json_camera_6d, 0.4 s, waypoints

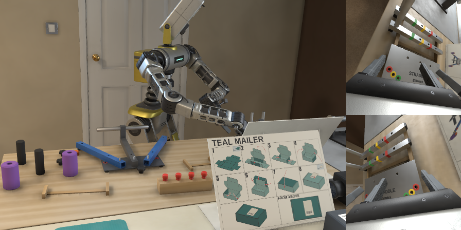R 375 142 1731, 49 58 65, 30 59 -75, 92. L 305 78 1896, 67 72 20, 35 -7 -93, 92. Base. Camera 670, 4 -96 -28
{"right": {"position": [0.375, 0.142, 1.731], "rotation": [0.818, -0.562, -0.120, 0.299, 0.594, -0.747], "gripper": 0.092}, "left": {"position": [0.305, 0.078, 1.896], "rotation": [0.656, -0.693, 0.299, 0.354, -0.068, -0.933], "gripper": 0.092}, "base": [0.000, 0.000, 0.000]}

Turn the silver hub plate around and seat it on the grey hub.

{"right": {"position": [0.374, 0.160, 1.736], "rotation": [0.814, -0.568, -0.120, 0.300, 0.589, -0.751], "gripper": 0.091}, "left": {"position": [0.304, 0.106, 1.905], "rotation": [0.657, -0.692, 0.299, 0.353, -0.068, -0.933], "gripper": 0.092}, "base": [0.000, 0.000, 0.000]}
